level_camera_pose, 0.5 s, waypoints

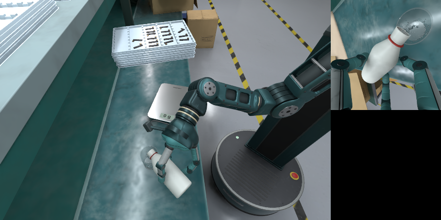R 2 497 182, -19 85 -49, 60 49 63, 56, tips 0 -51 152, 24 14 151, -25 15 151. Camera 584, -3 77 63, 100 4 0
R501624295481585451560549563056t500500500i500500500m500500500

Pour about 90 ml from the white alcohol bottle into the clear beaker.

R501624295482585450561550562041t500520497i487492494m513493494
